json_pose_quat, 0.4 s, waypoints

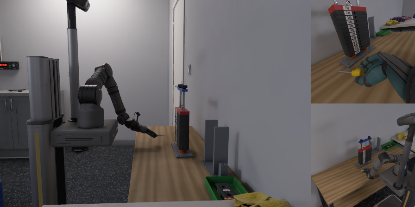R 387 232 59, 77 29 -58, 36 -93 0, 19, tips 12 22 104, 20 54 105, 5 54 106. Base. Camera 332 -1203 438, 5 99 -13, 100 -5 0
{"arm": {"position": [0.387, 0.232, 0.059], "rotation": [0.082, -0.873, -0.161, -0.454], "gripper": 0.019, "thumb": [0.012, 0.022, 0.104], "index": [0.020, 0.054, 0.105], "middle": [0.005, 0.054, 0.106]}, "base": [0.000, 0.000, 0.000]}

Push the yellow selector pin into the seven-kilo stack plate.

{"arm": {"position": [0.417, 0.095, 0.139], "rotation": [0.003, -0.852, -0.007, -0.523], "gripper": 0.004, "thumb": [0.013, 0.035, 0.101], "index": [0.019, 0.047, 0.103], "middle": [0.005, 0.047, 0.103]}}
